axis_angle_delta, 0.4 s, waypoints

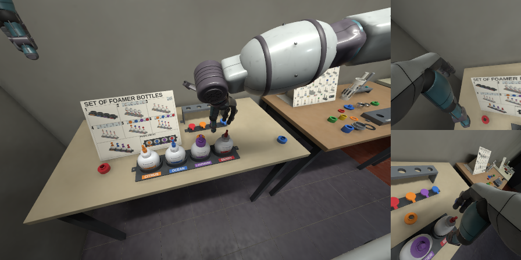R 603 -232 208, -1 0 -100, 48 -88 -1, 68, tips 21 14 153, 34 102 154, 9 102 154. L 700 300 501, -2 0 -100, -85 -52 1, 119, tips 21 14 152, 30 -130 154, 6 -130 154. Base. Head -14 44. Camera 216 -20 578, 70 -18 -69, -25 -97 0

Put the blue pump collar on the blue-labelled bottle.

right position: -0.7 -16.9 -0.8; rotation: -0.01 -0.02 1.00 22.2; gripper: 6.8; thumb: 0.0 -0.1 0.0; index: 0.0 0.0 0.0; middle: 0.0 -0.1 0.0
left position: 0.0 0.0 0.1; rotation: 0.98 -0.02 0.18 0.1
base: 0.0 0.0 0.0
